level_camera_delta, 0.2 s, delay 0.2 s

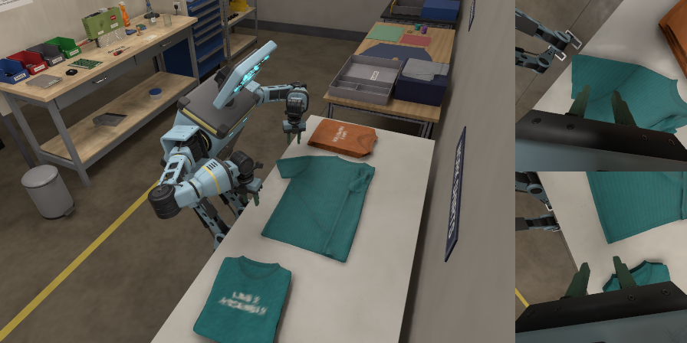R -62 1022 1039, 13 99 1, 87 -11 -47, 43. L 151 1066 1515, 1 100 -1, 99 -1 11, 39. Base. Camera 2013, -2 64 77, 100 3 0

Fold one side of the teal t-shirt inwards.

R507507498500500501500 L502506497500500501500 B501500500
